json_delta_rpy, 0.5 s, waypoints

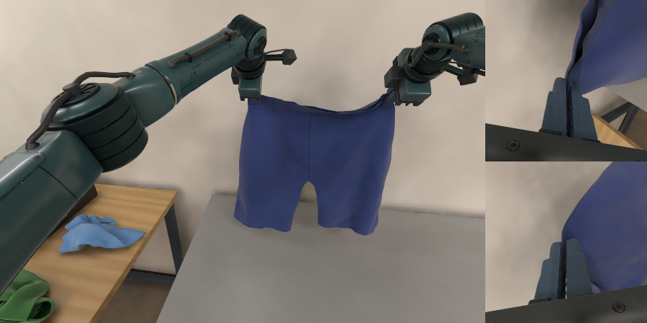R 759 -261 687, 74 0 -67, -67 -1 -74, 4. L 755 77 686, 74 -2 -67, -67 -1 -74, 3. Base. Head 9 29. Camera 120 14 831, 87 13 -48, 15 -99 0

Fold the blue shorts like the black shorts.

{"right": {"position": {"x": -0.3, "y": 0.0, "z": 0.6}, "rotation": {"roll": -0.1, "pitch": -0.1, "yaw": 0.0}, "grip": 0.06}, "left": {"position": {"x": -0.1, "y": -0.1, "z": 0.4}, "rotation": {"roll": 0.0, "pitch": -0.2, "yaw": 0.0}, "grip": 0.00}, "base": {"forward": 0.0, "left": -0.1, "turn_left": 0.0}}
